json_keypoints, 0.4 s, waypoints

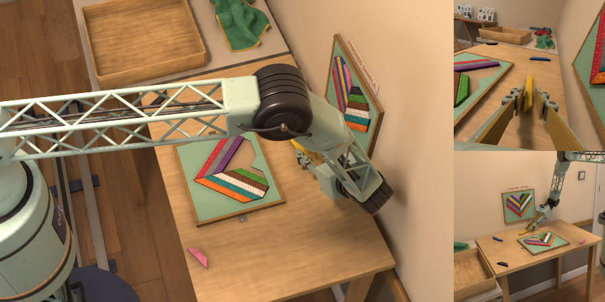R 865 95 834, -14 84 -53, 99 16 0, 32. Camera 363 -850 2343, 15 56 -82, 95 -30 -3
{"arm": {"points": [881.5, -5.6, 896.9, 839.4, 90.7, 833.5, 890.4, 99.2, 833.5]}}

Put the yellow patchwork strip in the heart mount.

{"arm": {"points": [881.1, -5.7, 896.7, 855.0, 93.4, 833.4, 874.7, 96.6, 833.4]}}
